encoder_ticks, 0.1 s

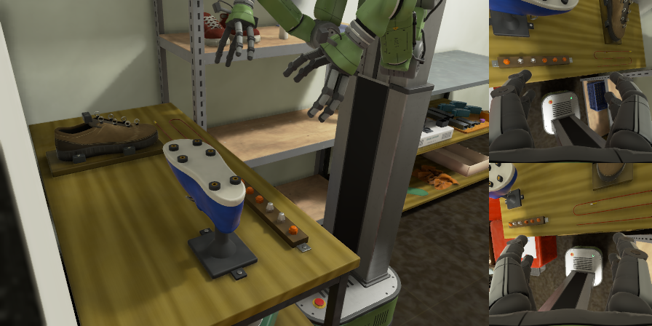R joints 15 -38 36 135 145 149 -148, 343 -164 268, 37 32 -87, 0 -94 -34, 126, tips 18 -74 147, 18 74 147, -18 74 147, -18 -74 147. L joints 32 -38 33 134 159 146 -163, 343 195 266, 45 -39 -81, -14 -92 37, 121, tips 18 68 147, 18 -68 147, -18 -68 147, -18 68 147. Torso joints 821. Base. Camera 872 878 538, -43 -77 -47, -88 47 2
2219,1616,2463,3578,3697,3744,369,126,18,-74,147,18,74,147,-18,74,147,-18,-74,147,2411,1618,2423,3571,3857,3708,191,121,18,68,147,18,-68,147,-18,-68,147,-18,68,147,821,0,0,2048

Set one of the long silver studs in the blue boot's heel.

2218,1626,2446,3586,3695,3745,369,126,18,-74,147,18,74,147,-18,74,147,-18,-74,147,2405,1678,2440,3498,3797,3738,366,102,18,59,147,18,-57,147,-18,-57,147,-18,57,147,823,0,0,2048
